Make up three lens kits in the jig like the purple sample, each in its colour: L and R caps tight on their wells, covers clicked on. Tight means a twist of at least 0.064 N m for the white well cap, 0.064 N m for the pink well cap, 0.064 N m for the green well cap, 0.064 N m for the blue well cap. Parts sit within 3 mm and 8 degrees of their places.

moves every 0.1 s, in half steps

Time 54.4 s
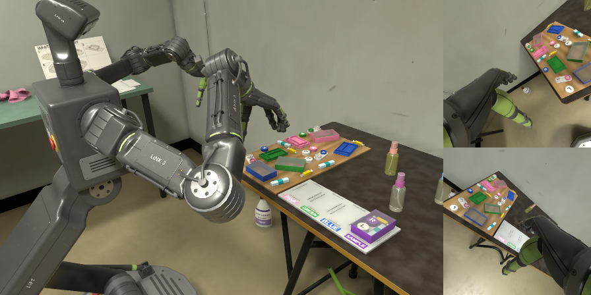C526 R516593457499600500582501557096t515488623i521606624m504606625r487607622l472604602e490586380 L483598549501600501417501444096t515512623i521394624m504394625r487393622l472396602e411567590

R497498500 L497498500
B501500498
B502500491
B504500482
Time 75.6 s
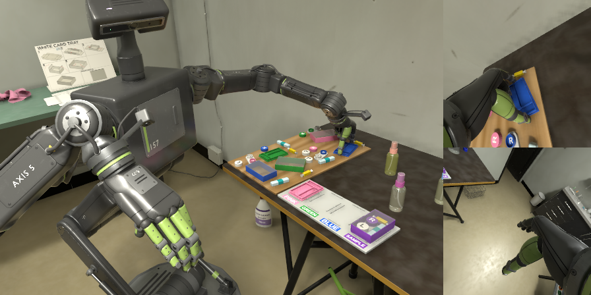C526 R470593358499600501585501448096t515488623i521606624m504606625r487607622l472604602e389586351 L602649537500600500436500423060t515505624i515402625m506457573r490460565l479461559e530589570

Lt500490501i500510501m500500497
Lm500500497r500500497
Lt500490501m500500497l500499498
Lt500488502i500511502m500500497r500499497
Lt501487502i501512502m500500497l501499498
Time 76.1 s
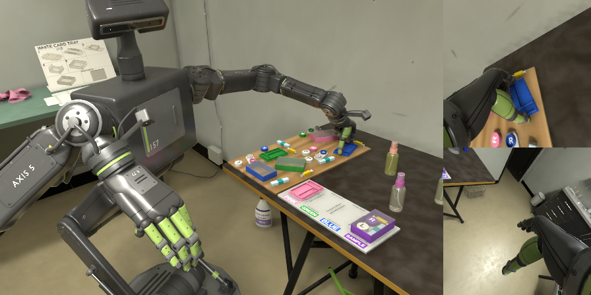C526 R470593358499600501585501448096t515488623i521606624m504606625r487607622l472604602e389586351 L602649537500600500436500423060t515505624i515403625m506457568r490459561l478460555e530588570

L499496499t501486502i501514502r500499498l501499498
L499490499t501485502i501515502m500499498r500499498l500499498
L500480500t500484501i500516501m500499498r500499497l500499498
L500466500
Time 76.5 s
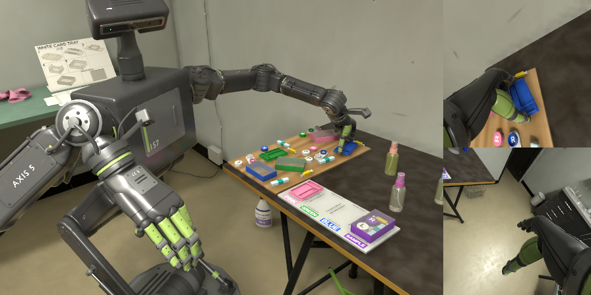C526 R470593358499600501585501448096t515488623i521606624m504606625r487607622l472604602e389586351 L602646537500600500436500423059t515504624i515404625m506456566r490458558l478458553e530588570

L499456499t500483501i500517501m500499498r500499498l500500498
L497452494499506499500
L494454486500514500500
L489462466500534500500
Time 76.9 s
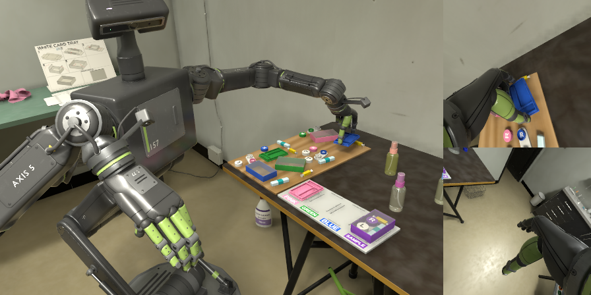C526 R470593358499600501585501448096t515488623i521606624m504606625r487607622l472604602e389586351 L602637535501600500430500428060t515504624i515404625m506455564r490457557l478459551e529586571

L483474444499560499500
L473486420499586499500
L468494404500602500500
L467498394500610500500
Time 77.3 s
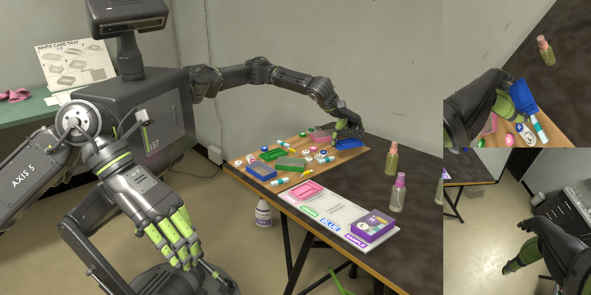C526 R470593358499600501585501448096t515488623i521606624m504606625r487607622l472604602e389586351 L596634517501600500401501486060t515504624i515404625m506455564r490457557l478459551e525583575

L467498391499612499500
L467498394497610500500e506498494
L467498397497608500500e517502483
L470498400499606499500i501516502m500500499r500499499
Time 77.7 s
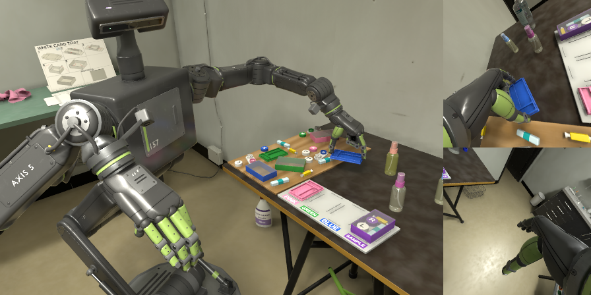C526 R470593358499600500585501448096t515488623i521606624m504606625r487607622l472604602e388586351 L589634495501600500422501562060t515504624i515404625m506455564r490457557l478459551e526583574

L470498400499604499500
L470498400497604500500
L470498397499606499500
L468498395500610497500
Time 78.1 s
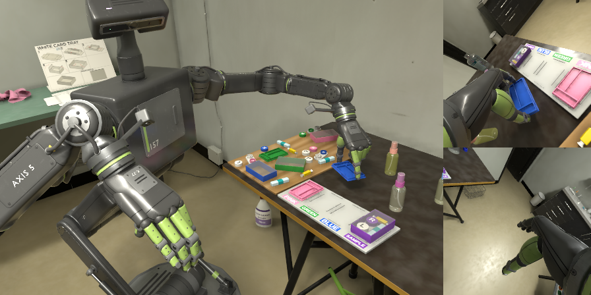C526 R470593358499600501585501448096t515488623i521606624m504606625r487607622l472604602e388586351 L583634473501600499488501599060t515504624i515403625m506455563r490457556l478459551e536589561

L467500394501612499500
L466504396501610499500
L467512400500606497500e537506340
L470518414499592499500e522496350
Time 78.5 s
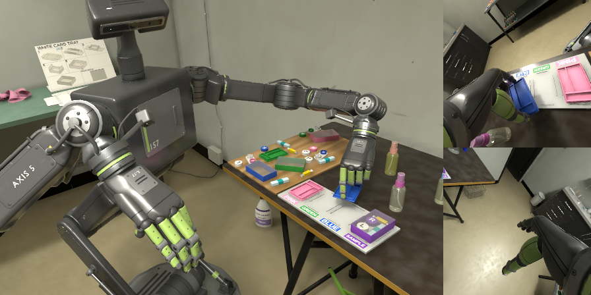C526 R470593358499600501585501448096t515488623i521606624m504606625r487607622l472604602e389586351 L576636451501600499562500578060t515504624i515403625m506455563r490457556l478459551e547594530

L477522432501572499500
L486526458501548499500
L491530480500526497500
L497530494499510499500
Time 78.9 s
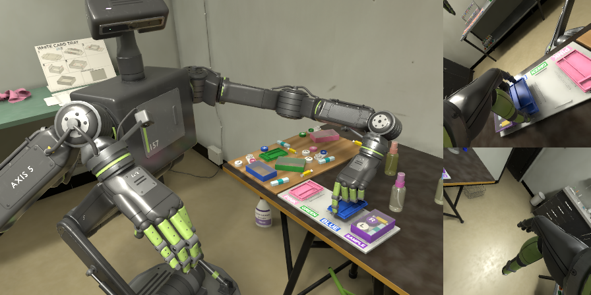C526 R470593358499600501585501448096t515488623i521606624m504606625r487607622l472604602e388586351 L573643442502600500583499555060t515504624i515403625m506455563r490457556l478459551e547594510

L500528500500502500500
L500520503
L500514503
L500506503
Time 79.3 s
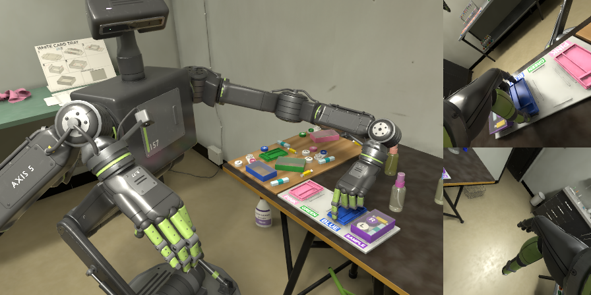C526 R470593358499600501585501448096t515488623i521606624m504606625r487607622l472604602e388586351 L573647442501600500583499555060t515504624i515403625m506455563r490457556l478459551e546596508

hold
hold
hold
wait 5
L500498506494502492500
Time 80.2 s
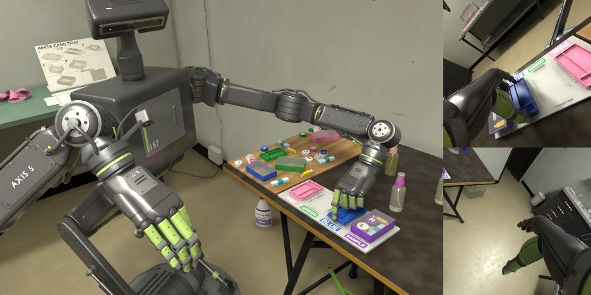C526 R470593358499600501585501448096t515488623i521606624m504606625r487607622l472604602e388586351 L573647442502600500583498555060t515504624i515403625m506455563r490457556l478459551e546596508

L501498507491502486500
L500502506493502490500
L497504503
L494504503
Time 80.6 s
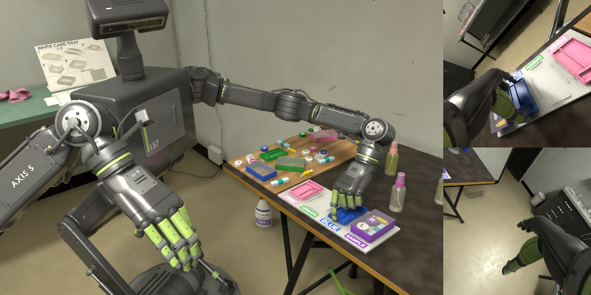C526 R470593358499600501585501448096t515488623i521606624m504606625r487607622l472604602e388586351 L573648443508600495584496554060t515504624i515403625m506455563r490457556l478459551e546597513

L492500503
L494500503503498506500
L499500501504498507500t500487501i501512501
L500500500503500506500t500496501i500504501
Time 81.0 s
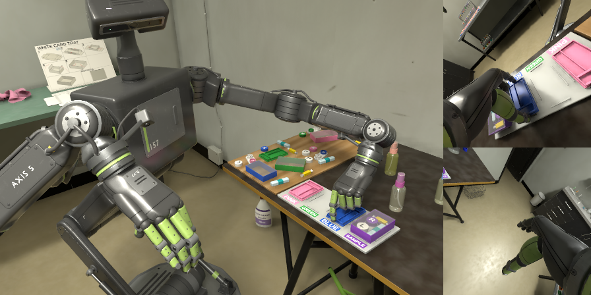C526 R470593358499600501585501448096t515488623i521606624m504606625r487607622l472604602e388586351 L573648443505600498584497555060t515504624i515403625m506455563r490457556l478459551e546597512

Lt500501500i500499500
Lt500503500i500497500
Lt500504500i500495500
L500498503t500504499i500495499m500501505r500502503l500501504
